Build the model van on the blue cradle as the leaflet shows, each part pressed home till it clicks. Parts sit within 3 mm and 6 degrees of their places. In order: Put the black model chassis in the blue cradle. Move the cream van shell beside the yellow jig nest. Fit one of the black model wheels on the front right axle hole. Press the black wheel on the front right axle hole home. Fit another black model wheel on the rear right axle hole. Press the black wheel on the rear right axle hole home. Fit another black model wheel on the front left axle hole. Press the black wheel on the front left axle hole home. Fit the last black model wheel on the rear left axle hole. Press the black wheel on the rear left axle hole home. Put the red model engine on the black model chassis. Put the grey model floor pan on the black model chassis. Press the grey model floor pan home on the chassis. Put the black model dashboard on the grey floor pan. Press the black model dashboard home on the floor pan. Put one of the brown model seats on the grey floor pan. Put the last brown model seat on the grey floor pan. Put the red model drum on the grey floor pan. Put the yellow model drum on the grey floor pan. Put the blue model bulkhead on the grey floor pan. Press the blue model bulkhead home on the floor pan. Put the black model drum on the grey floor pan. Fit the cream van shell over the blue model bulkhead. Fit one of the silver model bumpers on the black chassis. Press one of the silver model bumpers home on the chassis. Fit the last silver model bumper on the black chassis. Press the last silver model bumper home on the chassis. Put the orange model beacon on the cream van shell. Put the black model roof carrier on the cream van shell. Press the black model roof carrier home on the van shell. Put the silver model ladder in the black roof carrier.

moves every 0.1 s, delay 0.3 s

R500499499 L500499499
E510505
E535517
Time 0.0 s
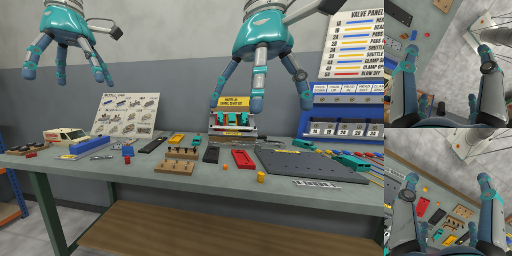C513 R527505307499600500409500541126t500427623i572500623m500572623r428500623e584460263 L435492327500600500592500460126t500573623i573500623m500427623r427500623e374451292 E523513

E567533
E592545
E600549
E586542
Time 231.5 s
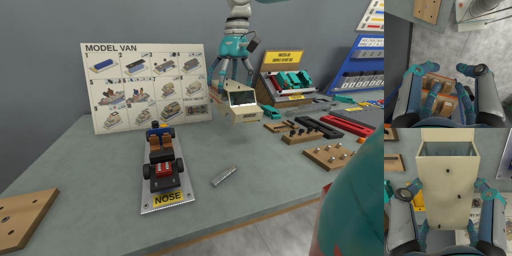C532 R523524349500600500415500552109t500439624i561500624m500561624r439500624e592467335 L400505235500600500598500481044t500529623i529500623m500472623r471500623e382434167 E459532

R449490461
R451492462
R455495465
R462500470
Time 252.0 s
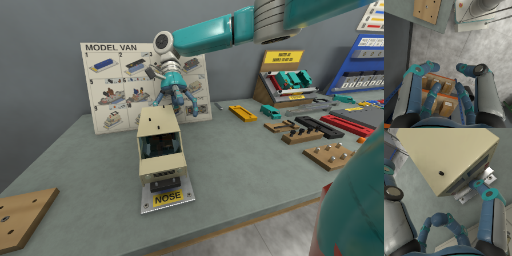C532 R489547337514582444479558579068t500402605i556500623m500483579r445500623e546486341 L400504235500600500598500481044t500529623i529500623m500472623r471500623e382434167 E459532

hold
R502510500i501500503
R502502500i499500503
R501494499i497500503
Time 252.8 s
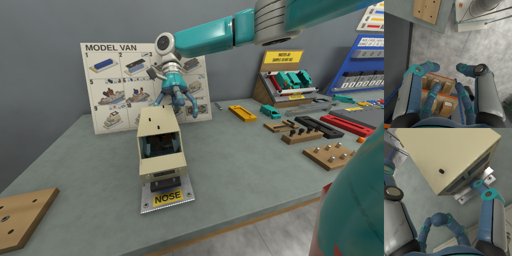C532 R489546337514582444479558579068t500402605i555500625m500483579r445500623e547486341 L400504235500600500598500481044t500529623i529500623m500472623r471500623e382434167 E459532

hold
hold
R500504498i501500499
R500509498
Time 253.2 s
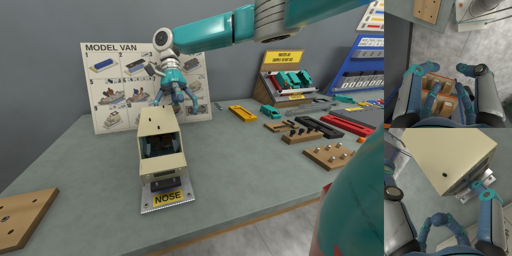C532 R489545337515582444480558579068t500402605i555500624m500483579r445500623e547485341 L400504235500600500598500481044t500529623i529500623m500472623r471500623e382434167 E459532

R500511498
R500510499
R501513499i502500501
R501515500i504500501
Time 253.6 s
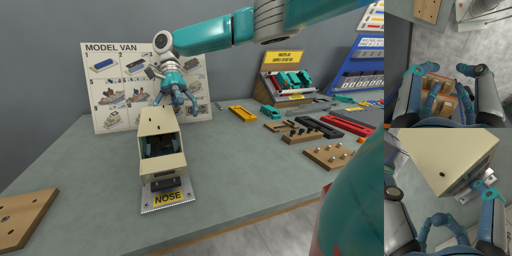C532 R489547337515582444479558579068t500402605i555500623m500483579r445500623e546487341 L400504235500600500598500481044t500529623i529500623m500472623r471500623e382434167 E459532

R502515500i504500502
R502512500i503500502
R502502499i501500503e497496500
R502493499
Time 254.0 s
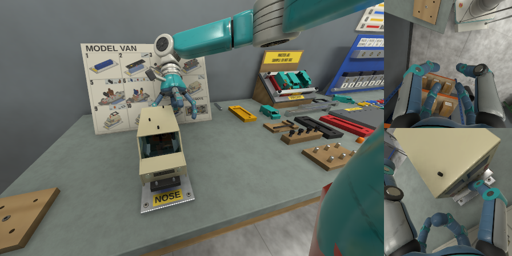C532 R488548337512582443477558578068t500402605i554500622m500483579r445500623e546488341 L400504235500600500598500481044t500529623i529500623m500472623r471500623e382434167 E459532

R501489499i502500502
R500489499i502500500
R501493499i501500499
hold
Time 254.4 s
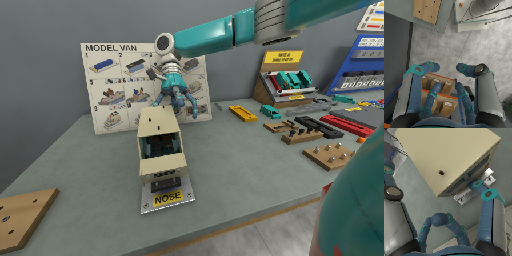C532 R489547337514582444479558579068t500402605i555500625m500483579r445500623e547486341 L400505235500600500598500481044t500529623i529500623m500472623r471500623e382434167 E459532

Ri500500499
hold
R500496499t500515512i498500499m500509517r503500500
R501486499500499502500t500535518i496500500m500544542
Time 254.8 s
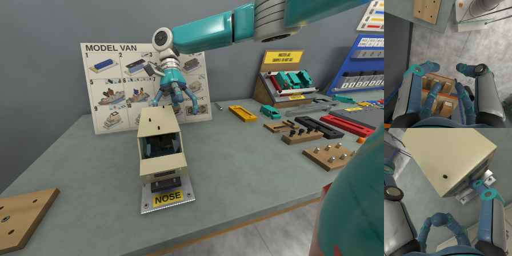C532 R489545337515582444480558579068t500402605i557500624m500483579r445500623e547485341 L400505235500600500598500481044t500529623i529500623m500472623r471500623e382434167 E459532

R502474501501497505500t500534514i496500500m500568540r502500500
R505464505502494509500t500526506
R510458510502491513500t500515501
R518458520503487518500t500510500
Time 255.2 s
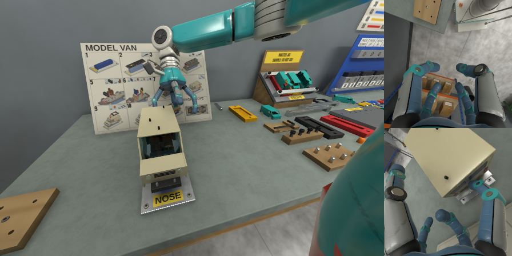C532 R489541337514582445478557579064t500426621i554500623m500503609r447500623e549482342 L400505235500600500598500481044t500529623i529500623m500472623r471500623e382434167 E459532

R525462531505484523500t500505500
R532472540507481526500e542483498
R535482544509479527500
R536490545511478527500
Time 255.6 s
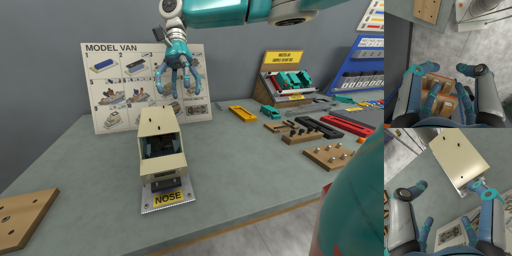C532 R494524344503587450453545576091t500447623i552500623m500551623r448500623e562474343 L400505235500600500598500481044t500529623i529500623m500472623r471500623e382434167 E459532

R535496545513478527500
R535499545515478526500
R535501544517478525500
R535507544518478524500
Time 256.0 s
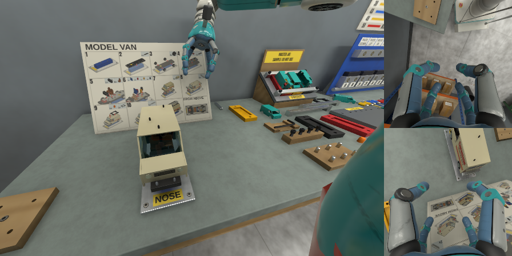C532 R508517364481590461420509560091t500448623i552500623m500552623r448500623e578471340 L400504235500600500598500481044t500529623i529500623m500472623r471500623e382433167 E459532

R534515544519479523500
R530526539519481521500
R524535531519483518500e502521498
R517541522516487514500e499522498
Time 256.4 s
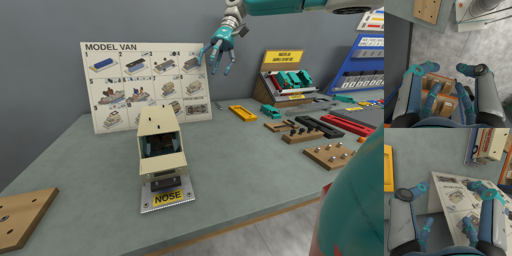C532 R523519384458587473410466528091t500448623i552500623m500552623r448500623e586475338 L400504235500600500598500481044t500529623i529500623m500472623r471500623e382434167 E459532

R510539514513489511500
R506535507511492508500
R503530503509495506500
R502524501505497503500
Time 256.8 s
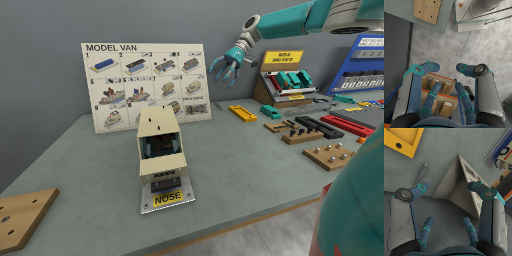C532 R532535396442580482419441496092t500448623i552500623m500553623r448500623e585486337 L400504235500600500598500481044t500529623i529500623m500472623r471500623e382434167 E459532

R501519500502498501500
R500510500
hold
hold
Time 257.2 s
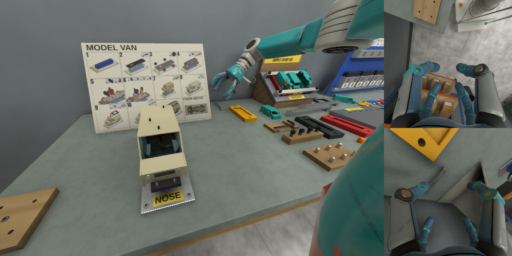C532 R533548397438577486425436484092t500448623i552500623m500553623r448500623e583492336 L400504235500600500598500481044t500529623i529500623m500472623r471500623e382434167 E459532

hold
Rt500519500i499500500m500504502r501500500
Rt500521503m500514498
Rt500521502m500520495
